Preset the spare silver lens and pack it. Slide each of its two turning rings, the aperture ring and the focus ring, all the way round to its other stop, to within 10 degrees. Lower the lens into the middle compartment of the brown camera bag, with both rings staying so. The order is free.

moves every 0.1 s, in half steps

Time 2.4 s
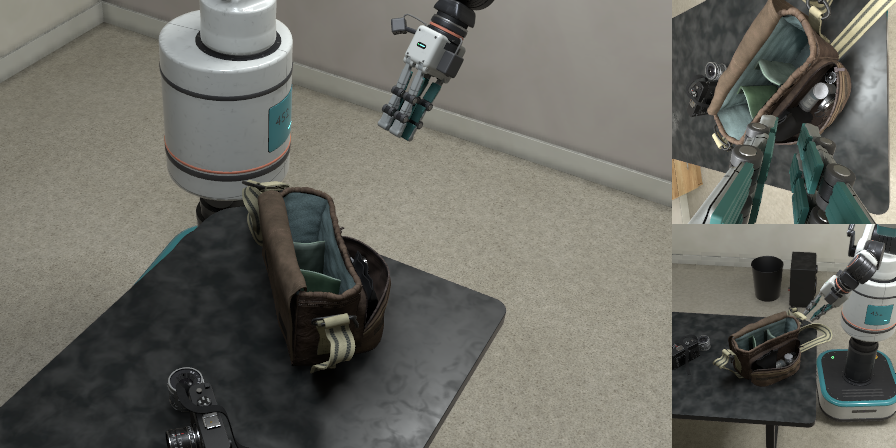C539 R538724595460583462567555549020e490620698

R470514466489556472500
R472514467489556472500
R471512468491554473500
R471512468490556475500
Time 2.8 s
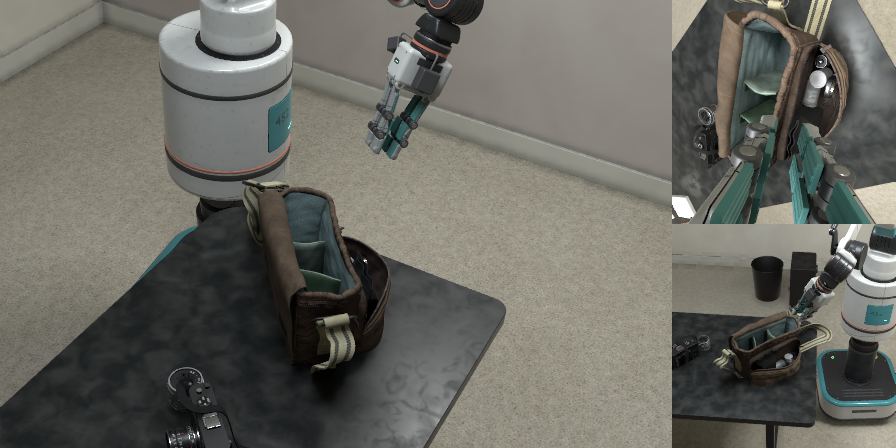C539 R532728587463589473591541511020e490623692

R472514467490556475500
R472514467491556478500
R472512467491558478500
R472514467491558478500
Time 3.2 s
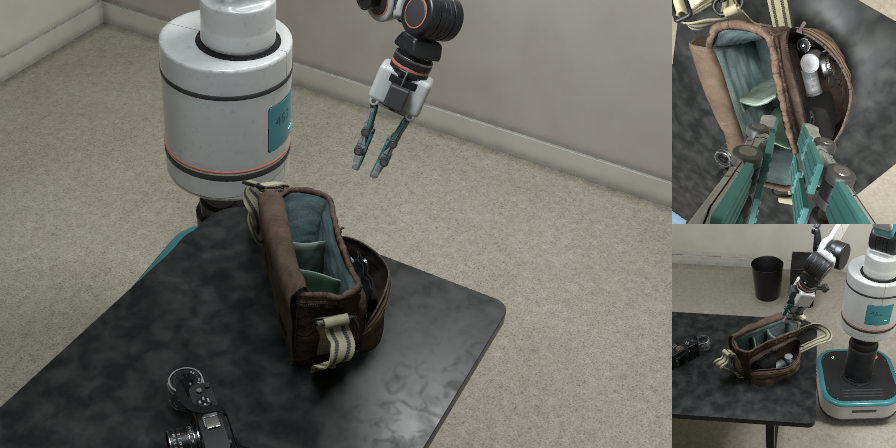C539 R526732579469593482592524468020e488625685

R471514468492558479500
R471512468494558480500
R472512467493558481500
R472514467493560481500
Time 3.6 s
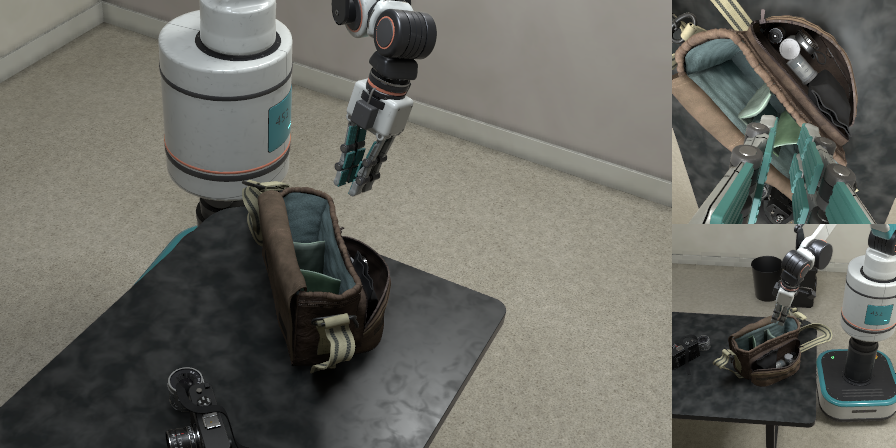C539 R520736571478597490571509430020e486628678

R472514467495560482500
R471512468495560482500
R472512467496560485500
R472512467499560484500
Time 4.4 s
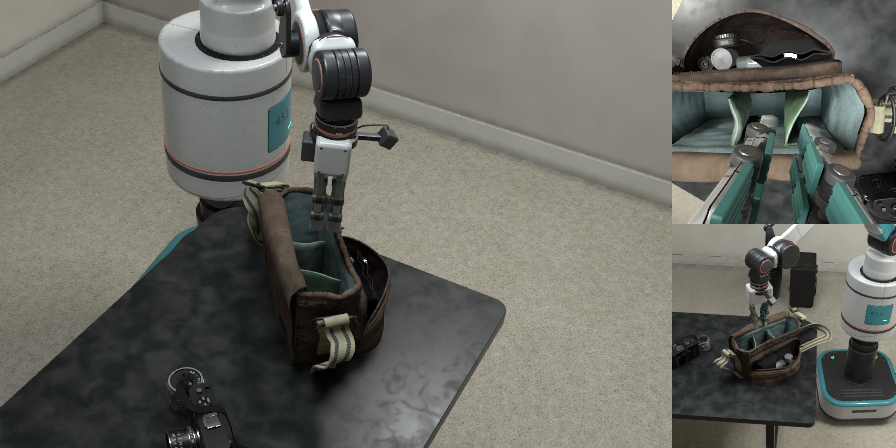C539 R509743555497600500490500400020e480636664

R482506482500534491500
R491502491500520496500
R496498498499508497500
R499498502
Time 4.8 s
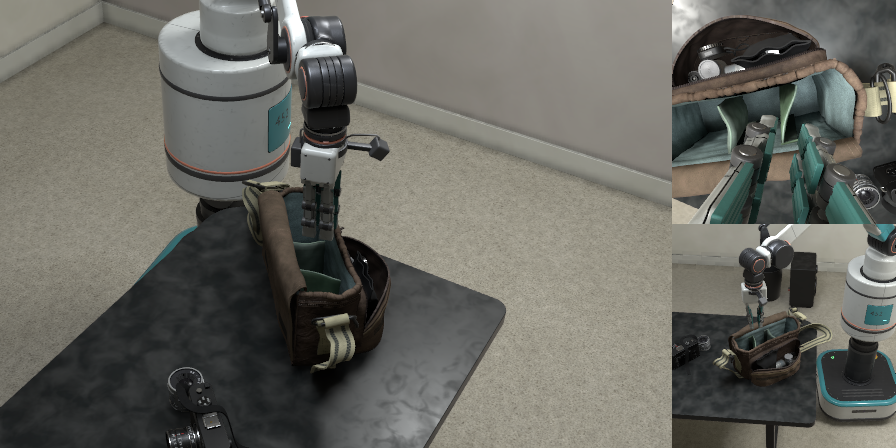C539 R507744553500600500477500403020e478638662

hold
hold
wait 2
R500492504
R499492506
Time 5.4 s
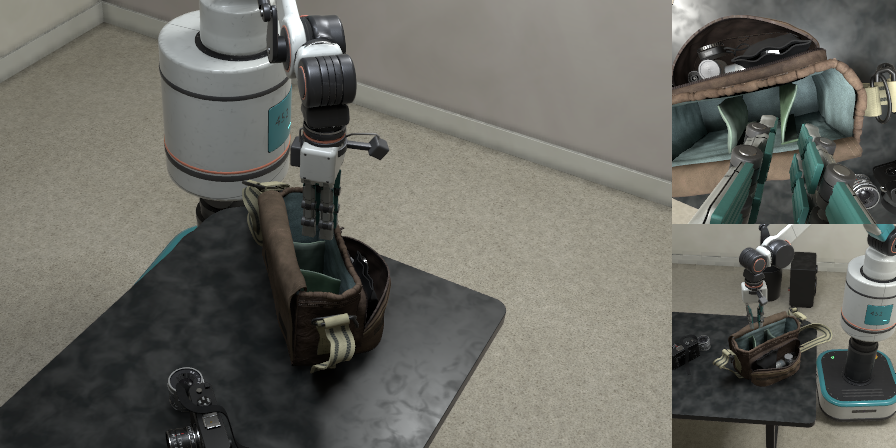C539 R507743553500600500477500403020e478638662

hold
hold
hold
R500510500500502500500
R503528499501504498500
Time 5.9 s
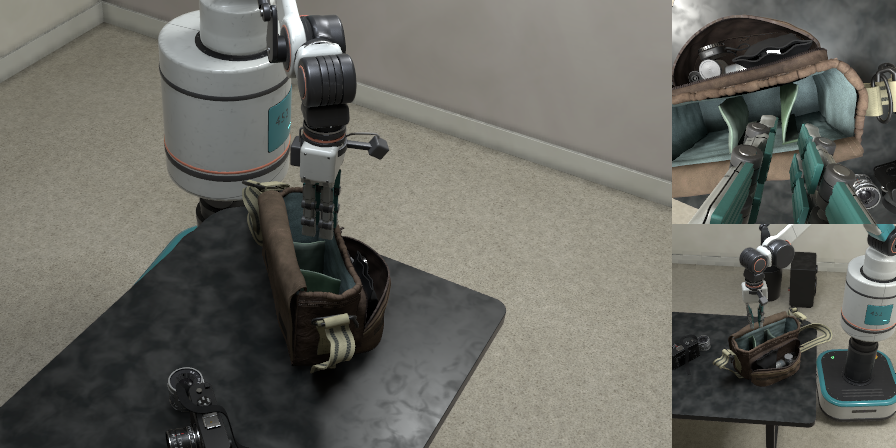C539 R507744553500600500477500403020e478638662

R504548495501504498500
R504562495501506498500
R504568497
R503566499501502498500
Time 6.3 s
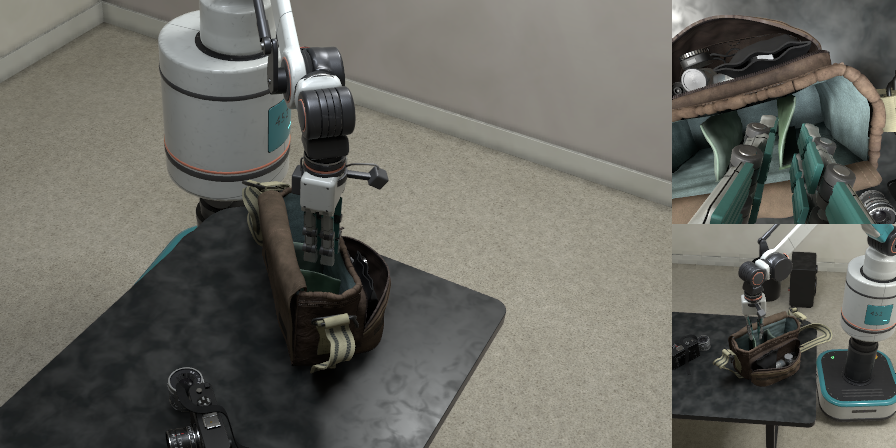C539 R508758552502600501474501404020e480644656

R502552501501502498500
R499538502
R498526504
R499522502
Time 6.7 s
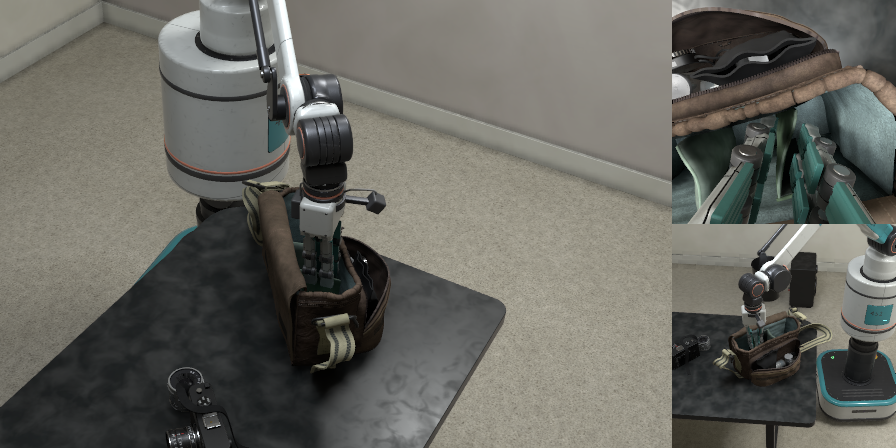C539 R509768552502600501473502404020e481648652

R499512502
hold
hold
hold
R499496502500500500480
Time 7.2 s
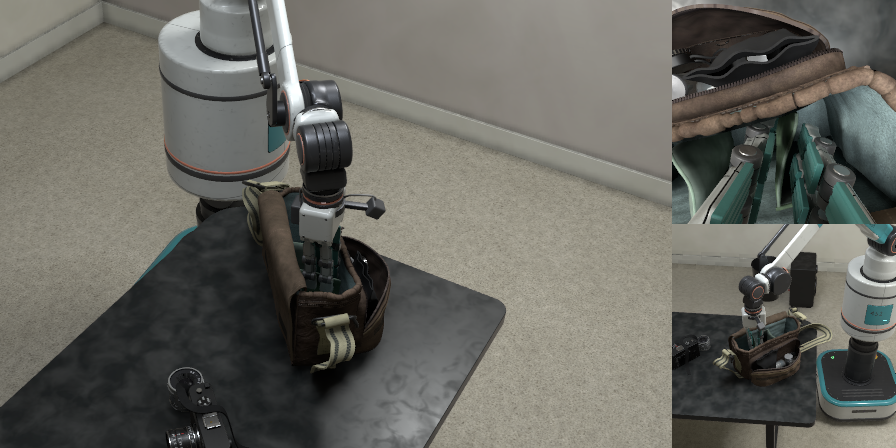C539 R509770552502600501473502404020e481649651

hold
hold
hold
hold
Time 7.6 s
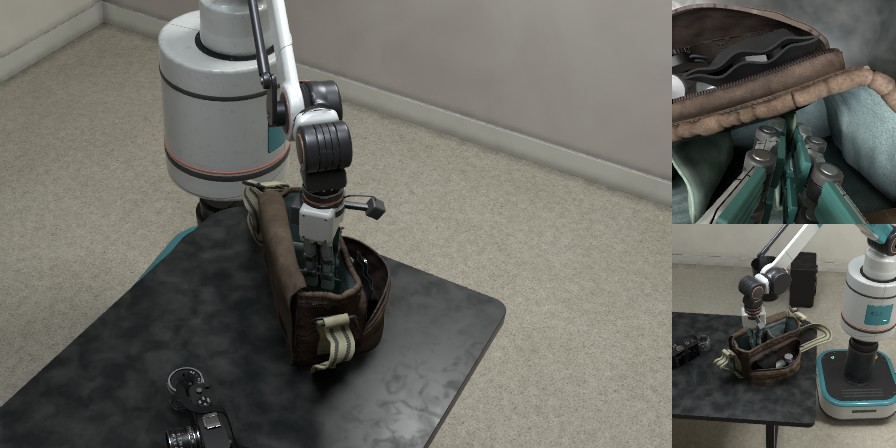C539 R509770552502600501473502404006e481650651

hold
hold
hold
R503494490502502501500
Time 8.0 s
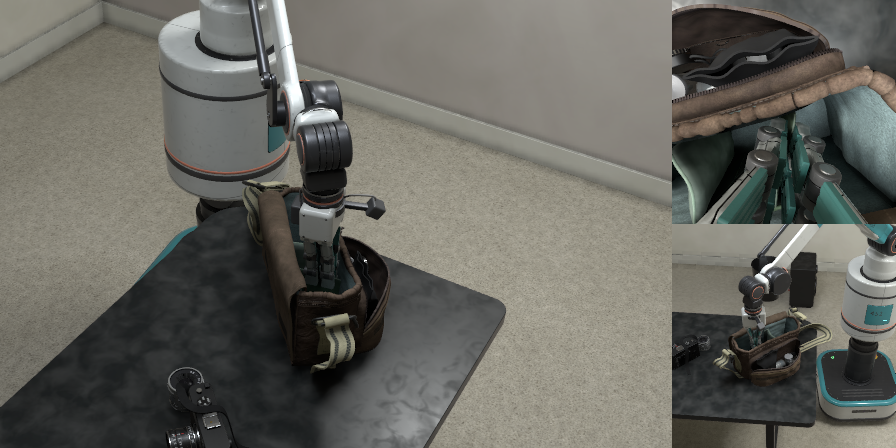C539 R509770552502600502472502404004e481649651

R506492478508504502500
R508494470512502503500
R507498468512500503500
R507500472513498502500
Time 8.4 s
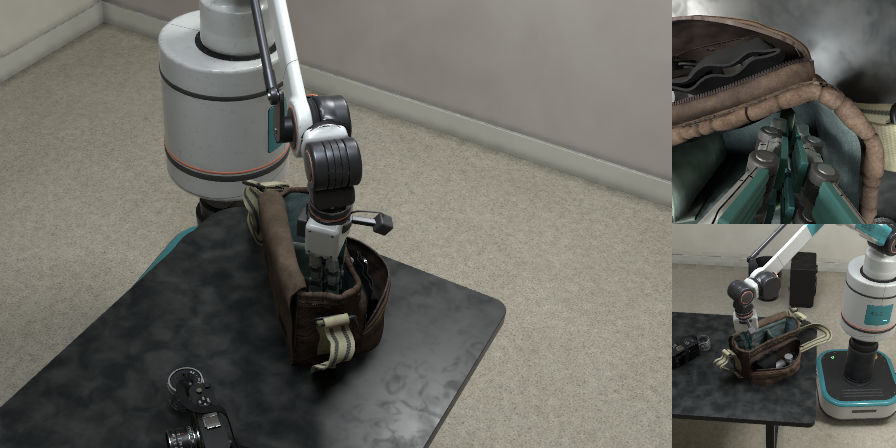C539 R511770545500599510471510405003e483658645

R504502478513496502500
R502500487508496502500
hold
hold
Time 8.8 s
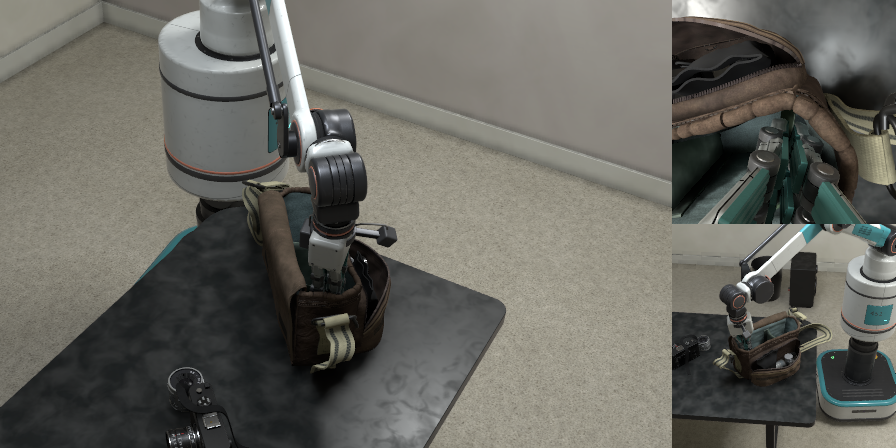C539 R511770542499599516473515405002e484665641

hold
R499498502500500500510
R499498502500500500509
hold
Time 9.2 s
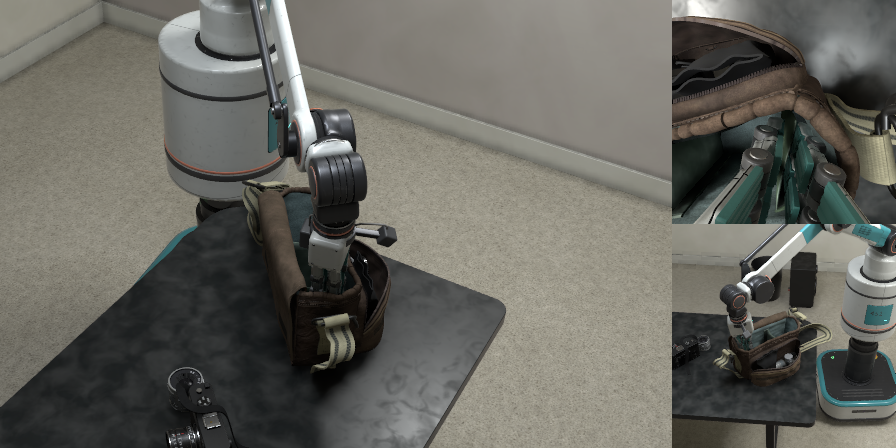C539 R511770542499599516473515405014e484665641

hold
R499496502
R500486500
R500474500
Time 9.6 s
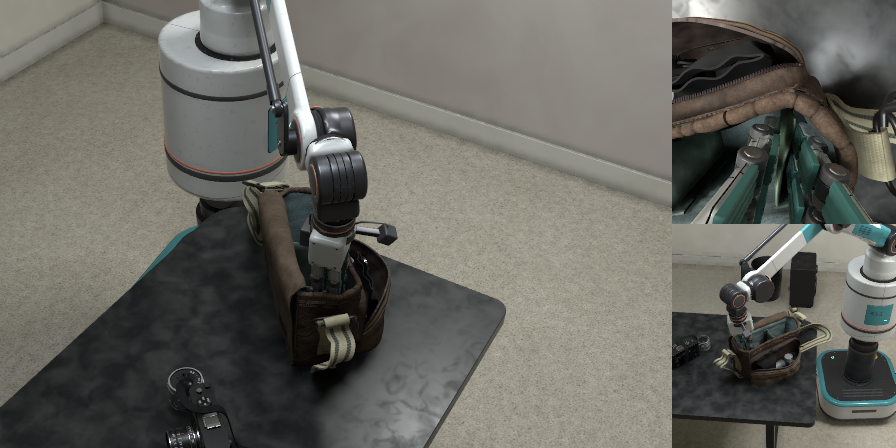C539 R511769542499599516473515405015e484665641

R500460500
R499450502
R499440506496502500500
R497434510494502499500
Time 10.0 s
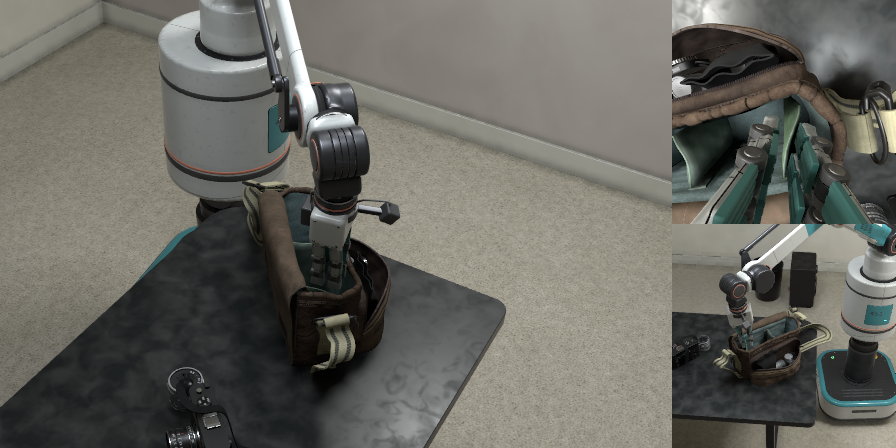C539 R511758542499599514472513405015e483660644

R499438517491502500500
R497450521488502501500
R497464521490502502500
R496474518493502501500
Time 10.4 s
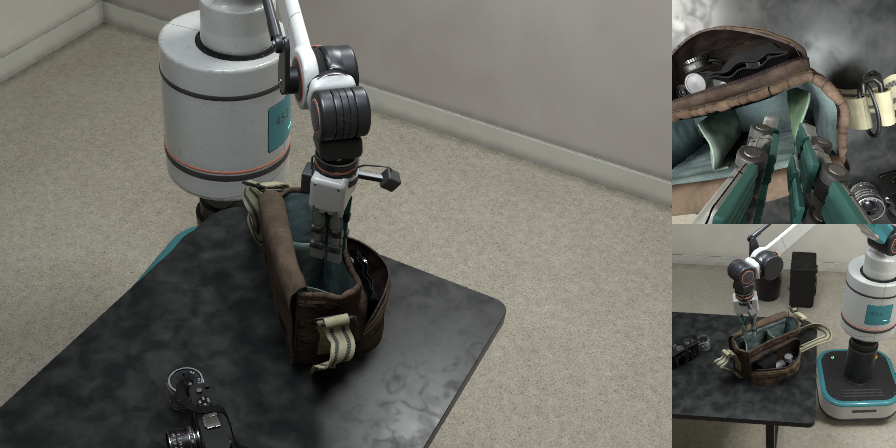C539 R511748546498600507471506405015e482649652

R497486510496500500500
hold
hold
R487492494492506498540
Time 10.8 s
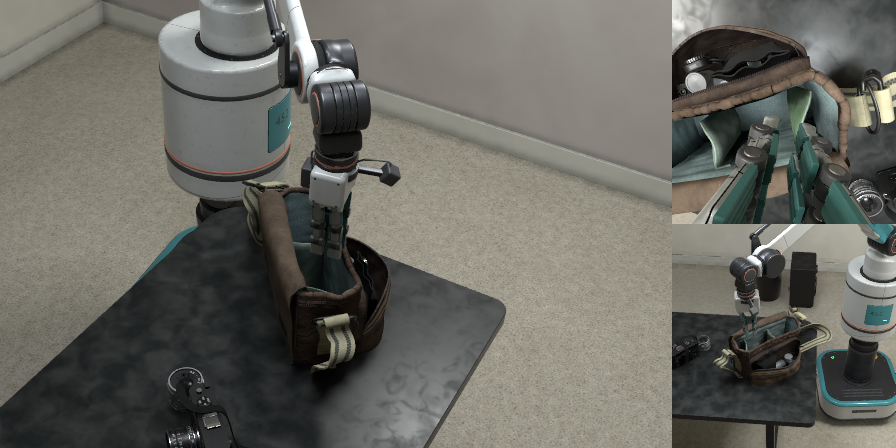C539 R511748546498600505471504405015e481647653

R472488484484512497540
R453488473477518493540
R439490460470522492540
R424496450464530492527
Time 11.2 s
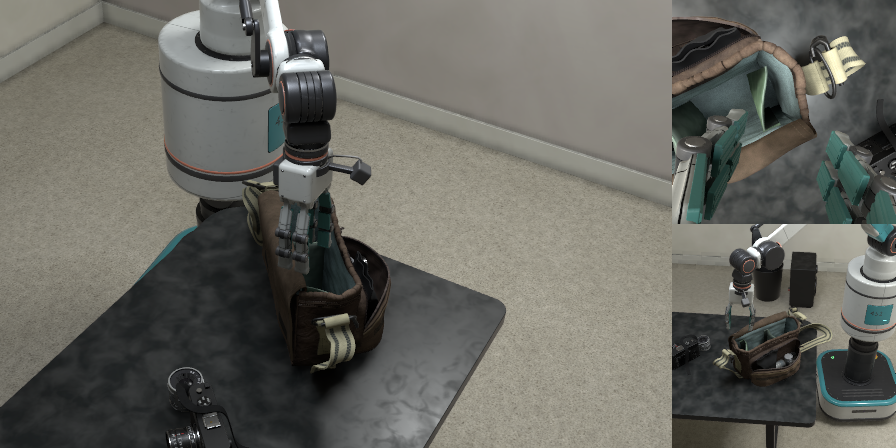C539 R500746538503599486456488411074e476642657

R412502443464534492500
R407512440471536491500
R407522440478538490500
R410536443491538491500
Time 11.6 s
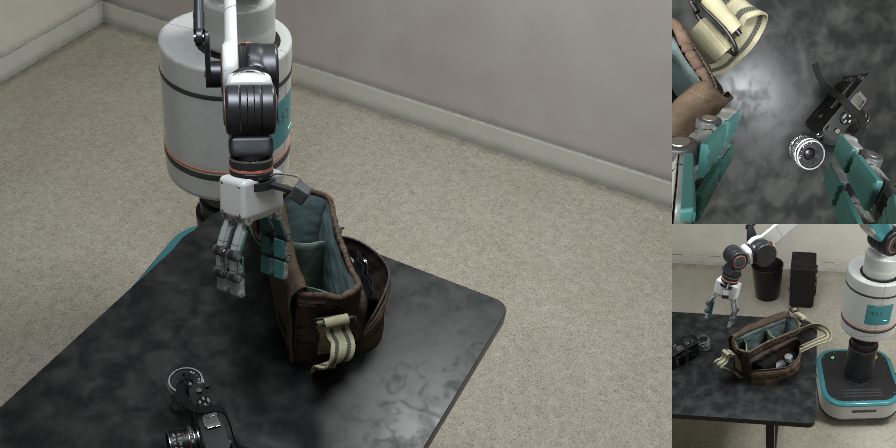C539 R480750525503594467432478430080e469642655

R412546447503538493500
R421558451519540493500
R430564460530540492500
R446562470534534494500
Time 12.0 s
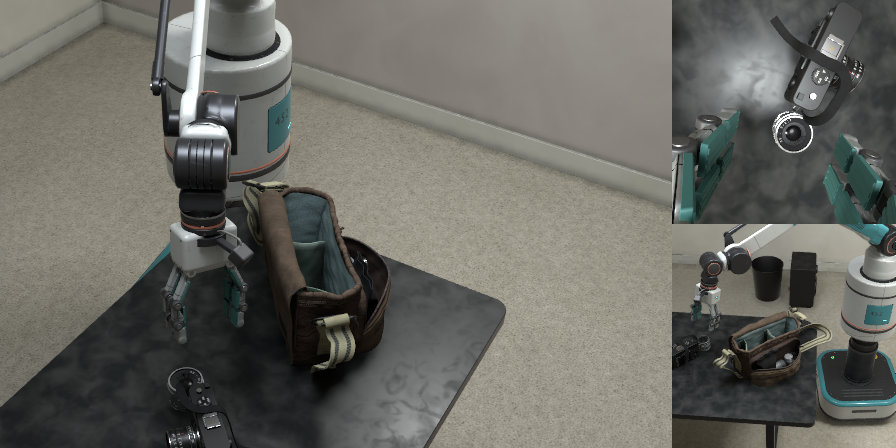C539 R464764514501599483414492450080e463660641

R462556482530528497500
R478542494525522499500
R489526499518514500500
R496512500
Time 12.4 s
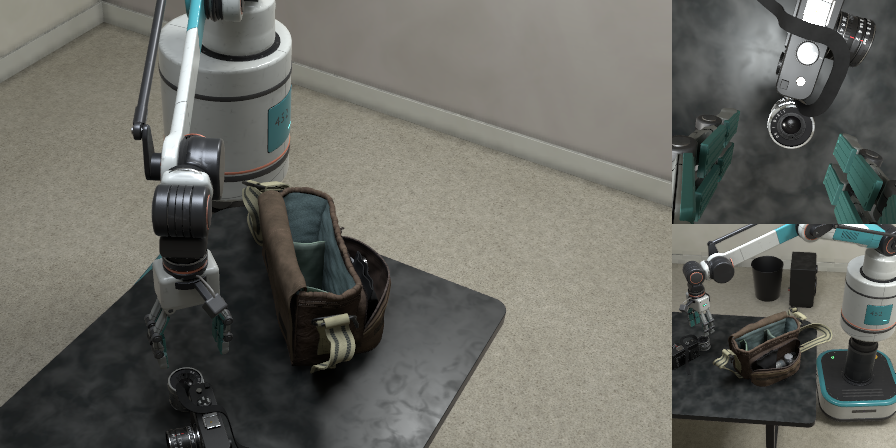C539 R460773511500600500407500463080e460682630

R497502501502502501500
hold
hold
R498502504498494499490
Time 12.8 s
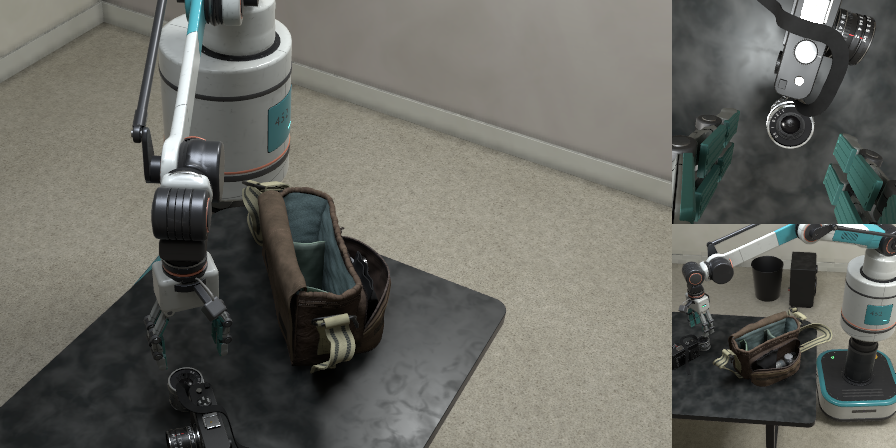C539 R459773511500600500407500463080e460684630

R495508506498490499500
R489514508500484500500
R489520510500476500500
R486526511500470500500
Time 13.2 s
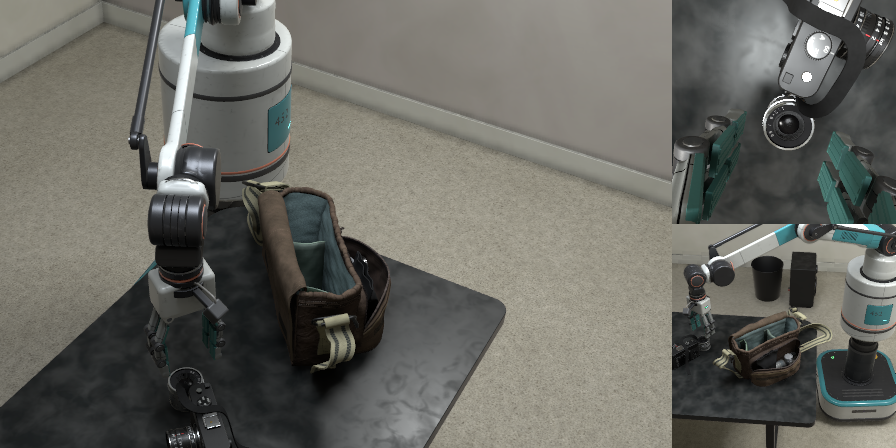C539 R458778513500600500414500449070e459684630

R486530511500470500500
R487542509500476500500
R490552506500484500500
R496548505500492500500
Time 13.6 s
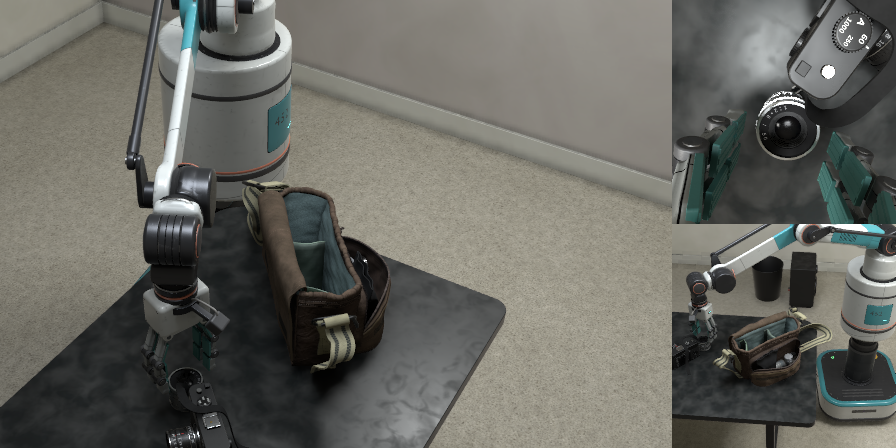C539 R455788514500600500423500436070e458687629

R498536504
R498528504
R499522502
R499512502
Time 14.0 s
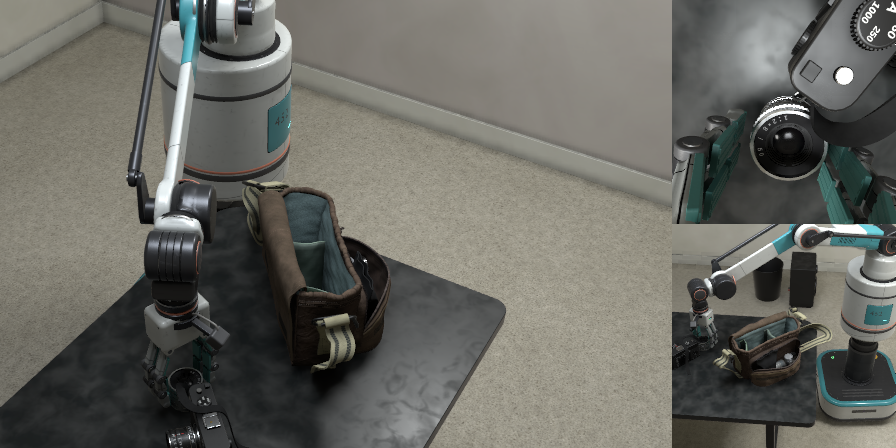C539 R455795514500600500423500436070e458691628

hold
hold
hold
R499496502500500500470
hold
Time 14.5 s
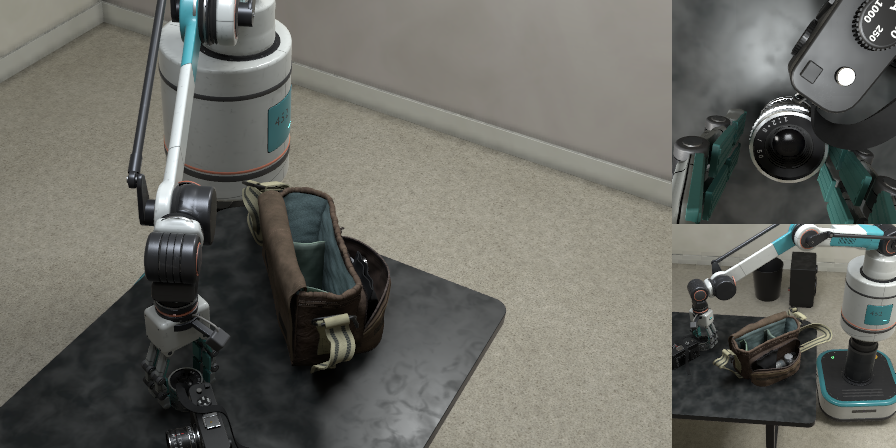C539 R455795514500600500423500436070e458692628

hold
hold
hold
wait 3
R496492509
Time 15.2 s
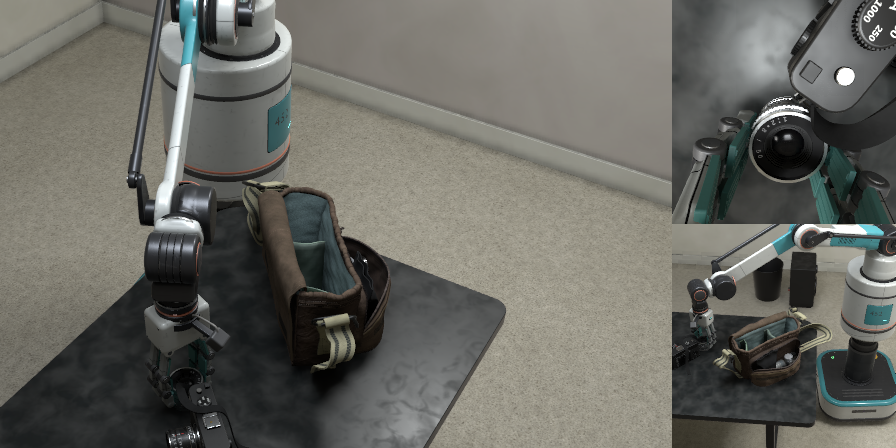C539 R455795514500600500423500436055e458692628

R492488516
R479488534
R468492549
R468494549
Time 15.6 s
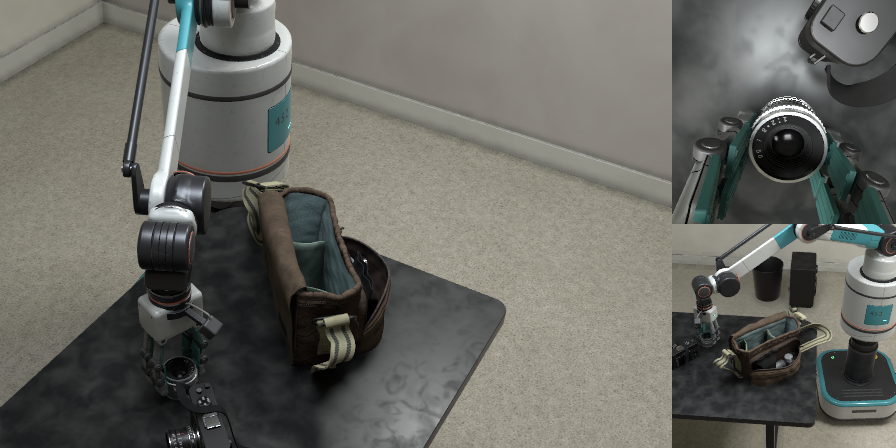C539 R451794521500600500423500436055e456683630

R475500539
R487512523
R497518507500496500500
R497516501500480500500
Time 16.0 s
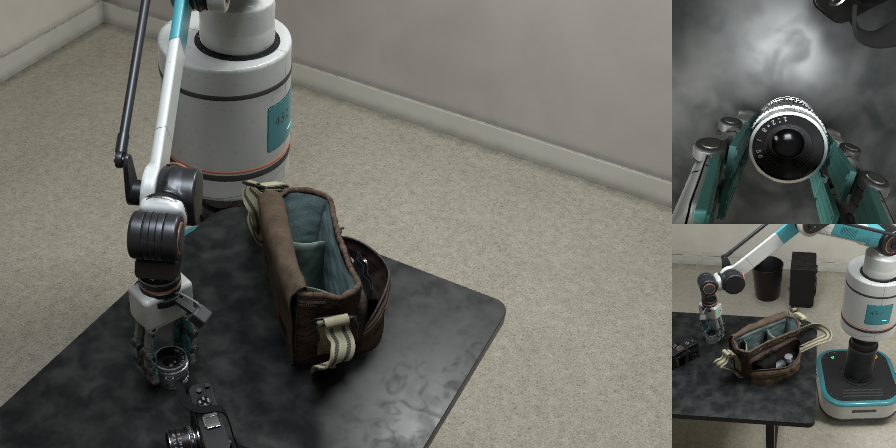C539 R448795526500600499424500435055e454679632

R496516498502462501500
R495516497502448501500
R495516496502438501500
R495516493501430503500
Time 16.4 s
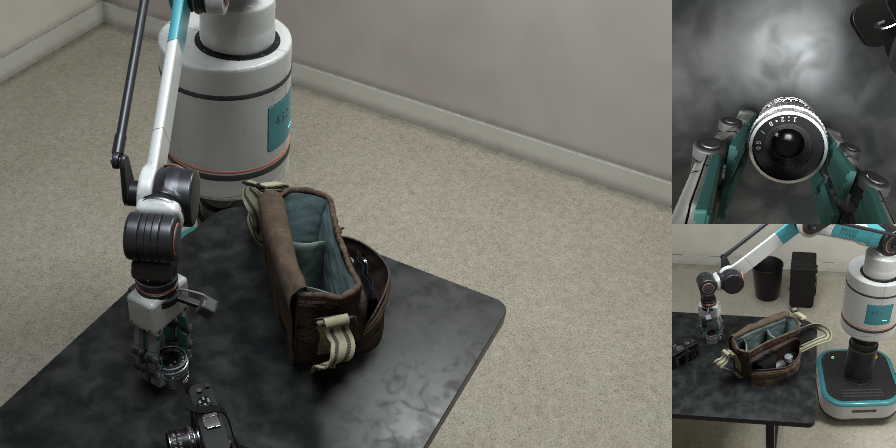C539 R447795525501600500452500412055e454681631

R495516493501426503500
R497516492501424503500
R498516490499422502500
R500516491499422502500
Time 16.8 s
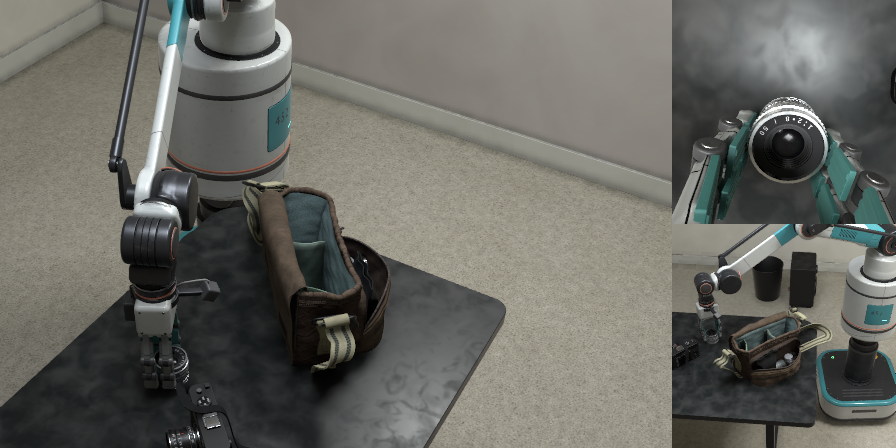C539 R446795523501600501508500400055e453683630

R500516491498426504500
R502516492498430504500
R502516492499434502500
R502516492497442501500
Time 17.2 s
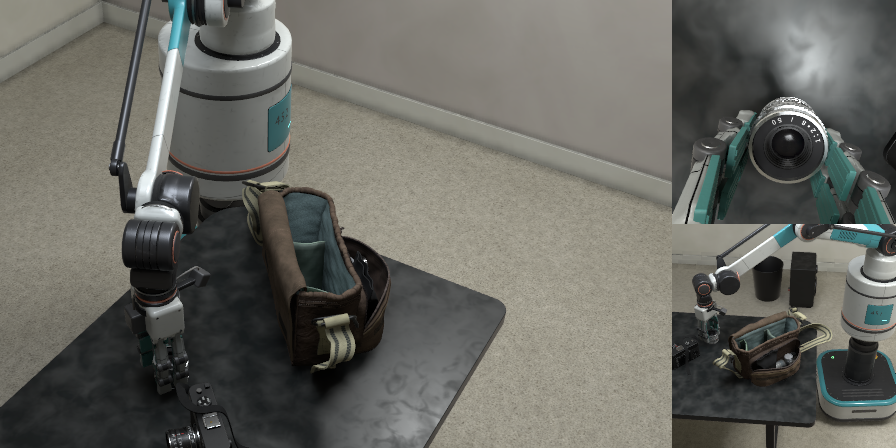C539 R447795521501600501558501418055e454686630

R503514493497452501500
R502504496497472501500
R501494498
R500492500
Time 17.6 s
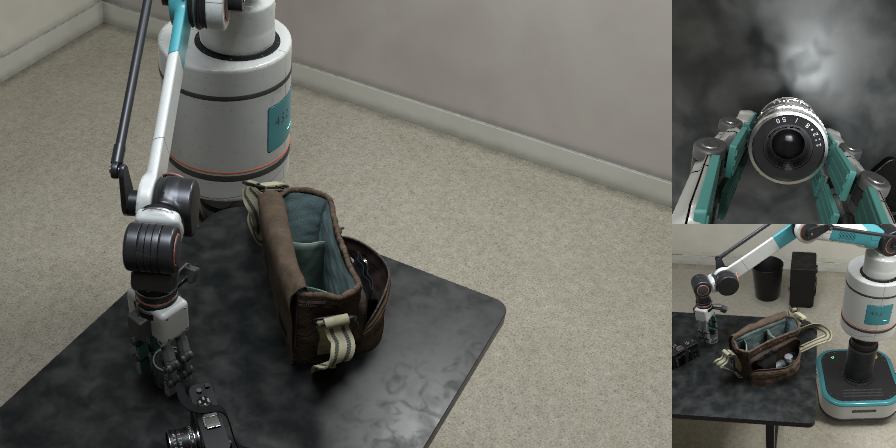C539 R447795520500600501574500433055e454686629

hold
R500492504
hold
R499496502500500500511
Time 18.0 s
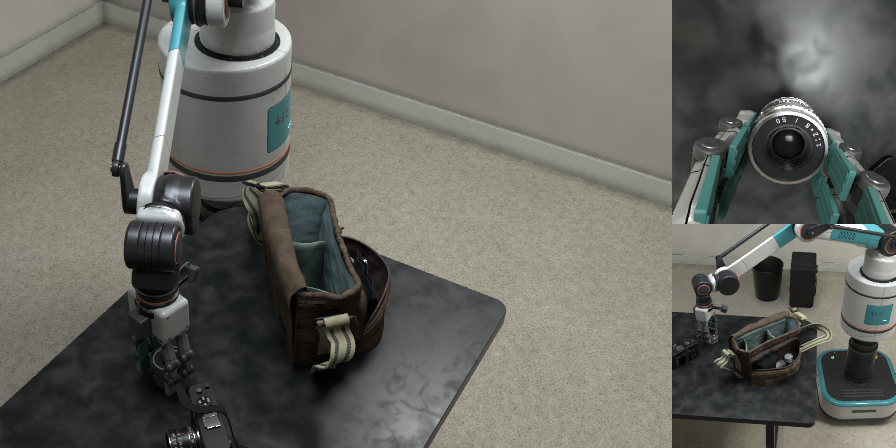C539 R447795520500600500574500433055e454685630

R499498502
R501498503500502500500
R501496507500518500500
R502494510500538500500
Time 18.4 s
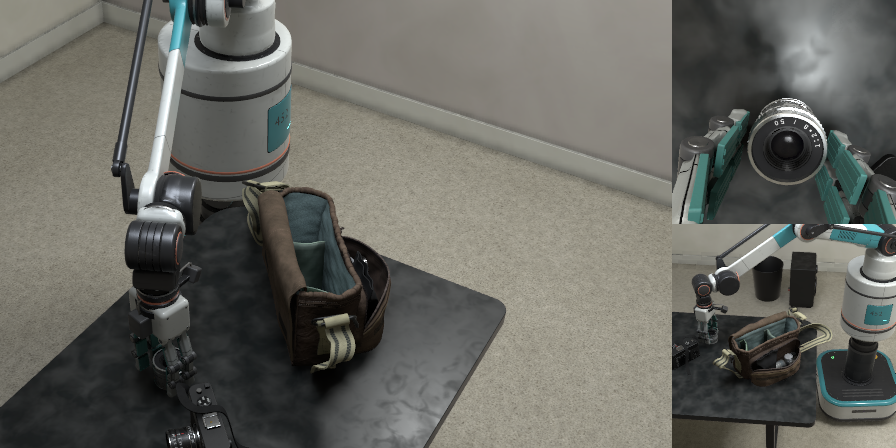C539 R448795521500600500570500429066e454684630

R506492512500552500500
R508490511500560500500
R509488509500564500500
R511488505500568500500
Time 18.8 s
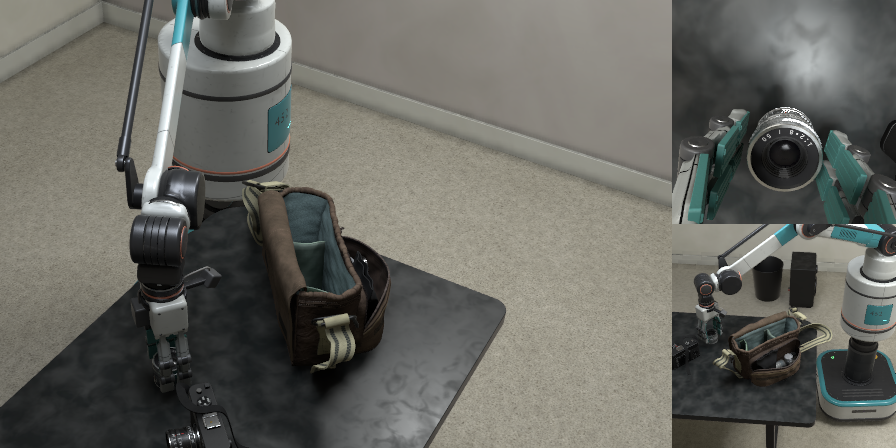C539 R449794522500600500533500406066e455681631

R513490502500566500500
R512490499500562500500
R510490498500556500500
R508492497498546499500
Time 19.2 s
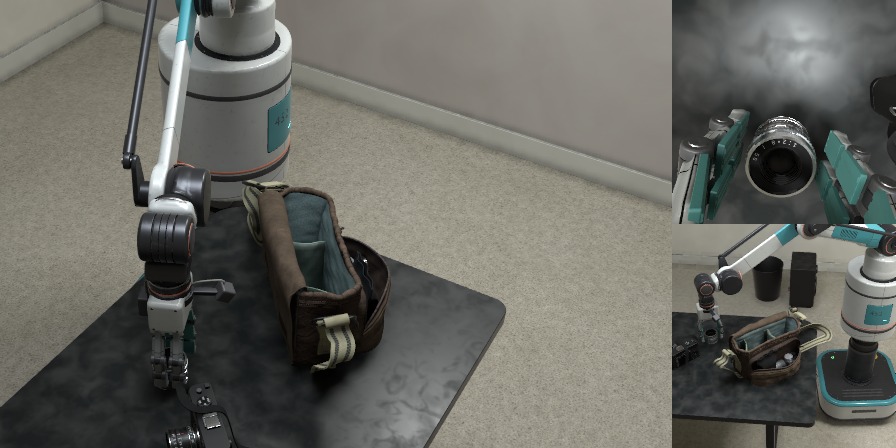C539 R452792522500600501486501401066e457681631

R504494497498526499500
hold
hold
hold
R500496504500500500474
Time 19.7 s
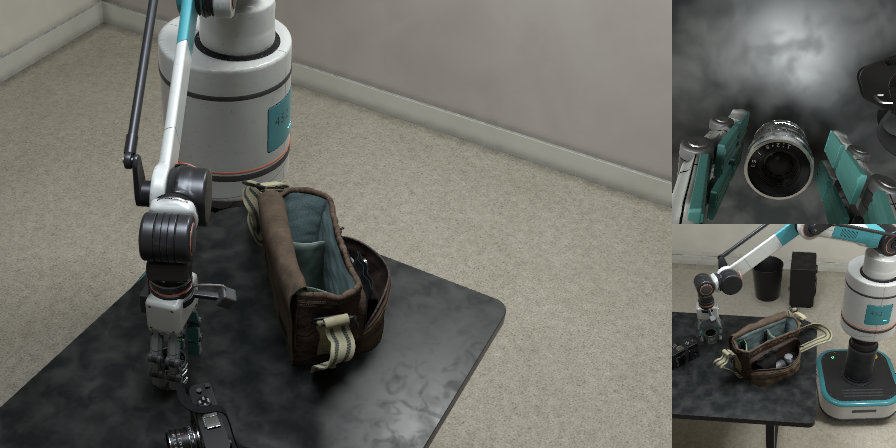C539 R453792521500600500475500403066e457681631

hold
R499496502
hold
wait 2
R499500502
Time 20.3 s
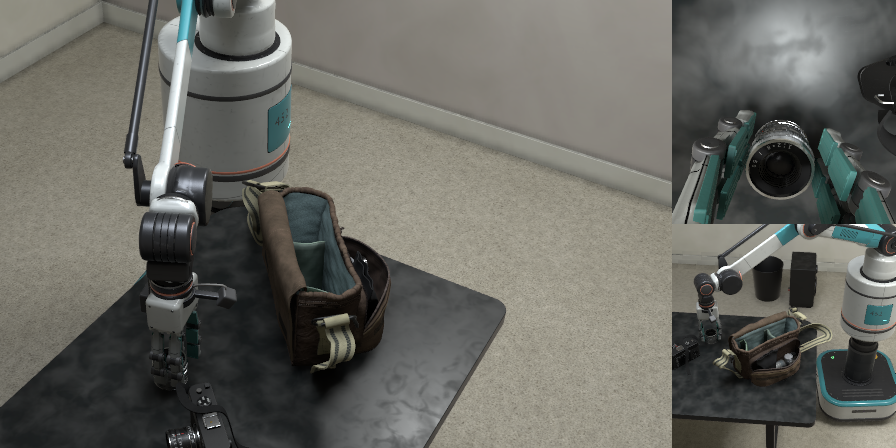C539 R453792521500600500475500403056e457681631

R499508502
R499510502500508500500
R498512499500526500500
R497512496500540500500
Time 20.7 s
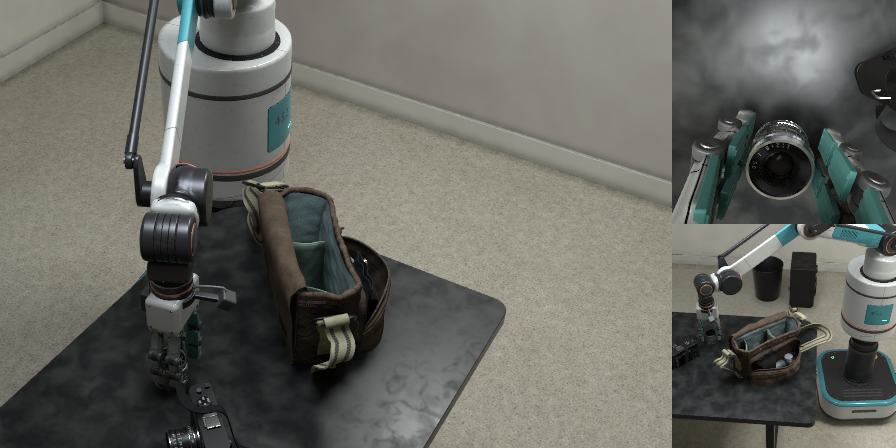C539 R453792521500600500466500406056e457682631

R497510496498544499500
R496508498498534499500
R498500499498516499500
R497498501
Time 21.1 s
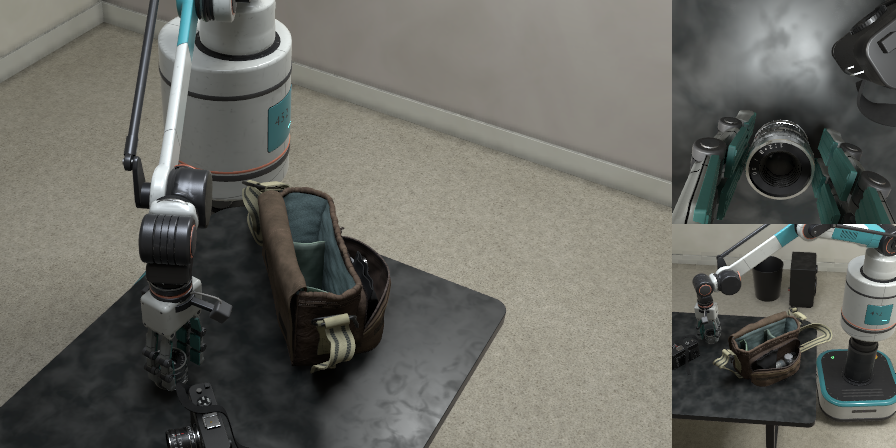C539 R452792520499600501445500416056e457683630

hold
hold
R499496502498500499510
hold
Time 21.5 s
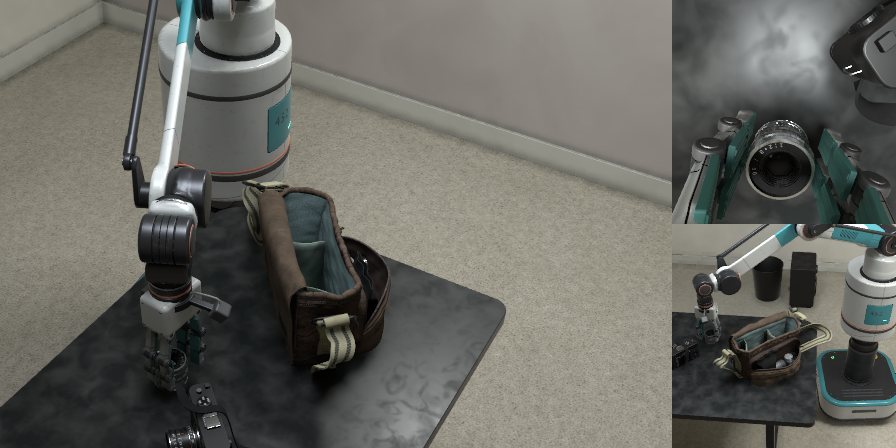C539 R452792520500600500445500416056e457682630

R499498502500500500500
hold
hold
hold
R500498504
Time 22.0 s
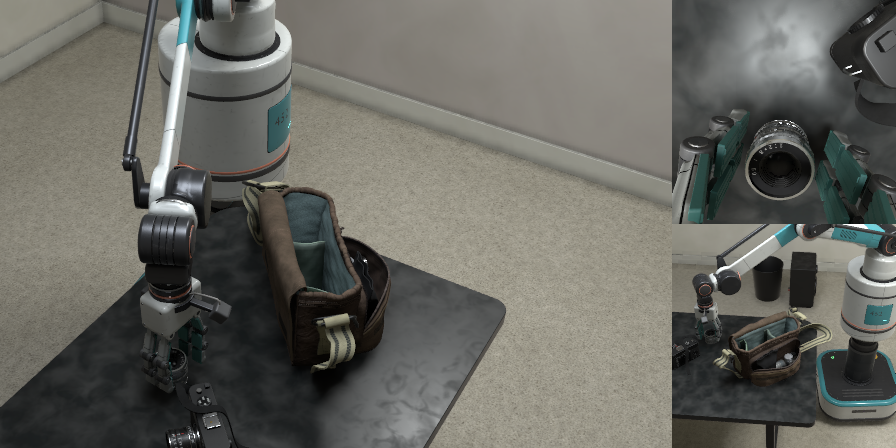C539 R452792520500600500445500416066e457682630

R501504503500498500500
R502508501500496500500
R502510501500494500500
R501508503
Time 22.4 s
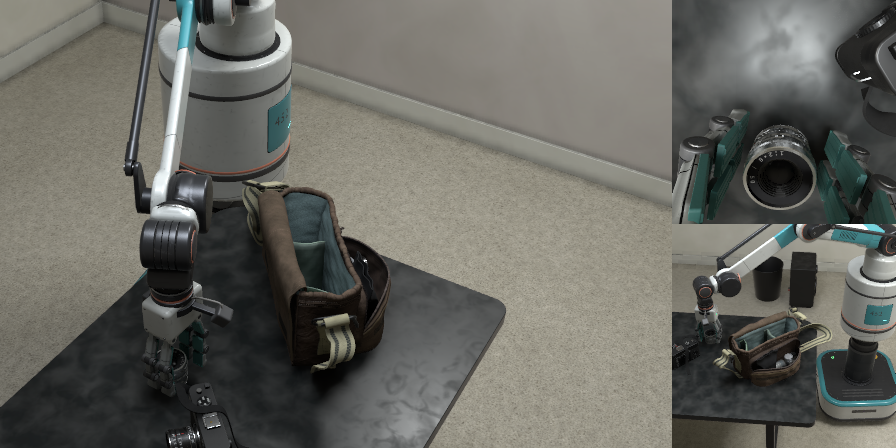C539 R453795520500600500448500415066e457684630

hold
hold
hold
R499496502498500499474
hold
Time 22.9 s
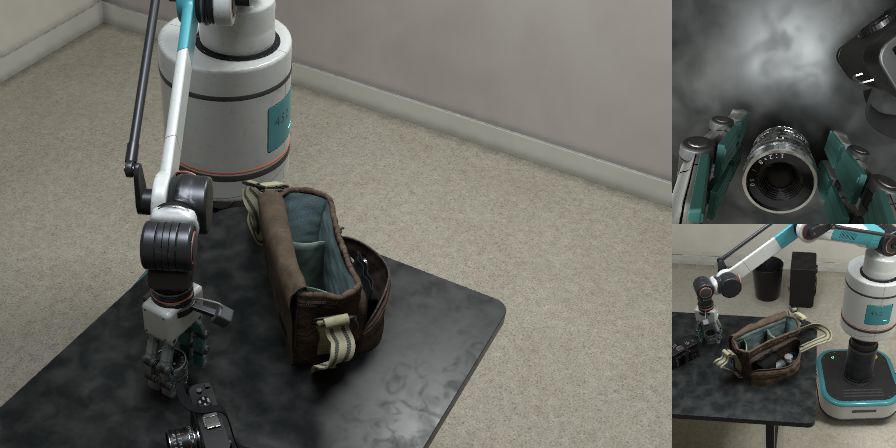C539 R453795520500600500448500415066e457684630

hold
hold
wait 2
R499502502
R499512502
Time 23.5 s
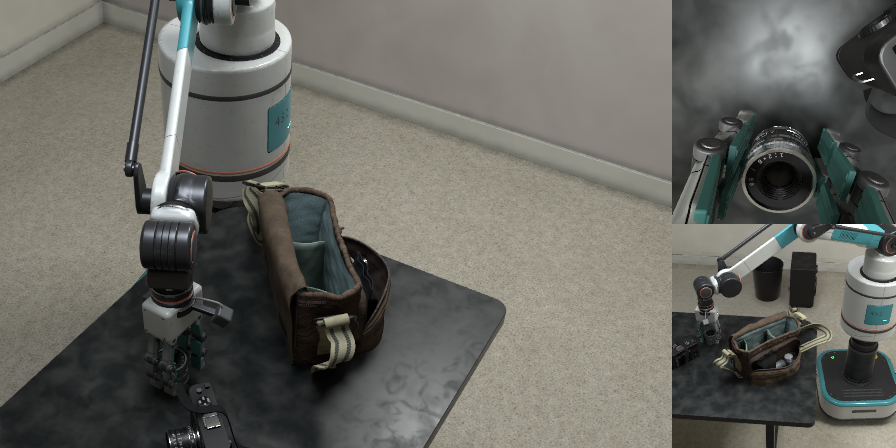C539 R453795520500600500448500415055e457684630

R500518504500486500500
R501518507500462500500
R502518510501446498500
R502518510501442498500
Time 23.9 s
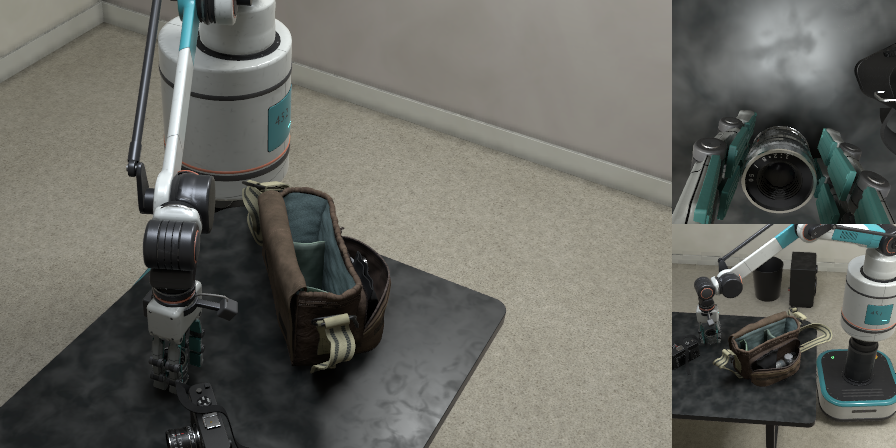C539 R453795521499600500470500405055e457684630

R501512507501454498500
R500500504500478496500
R500492504
hold
